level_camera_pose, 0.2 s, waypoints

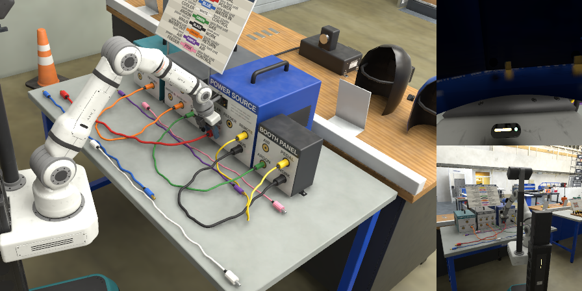R 59 1100 1604, 27 94 23, 65 0 -76, 37. Base. Camera 1162, 4 59 81, 100 -7 0
R515775651527594523565500424037 B500500500

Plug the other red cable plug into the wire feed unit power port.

R514773651
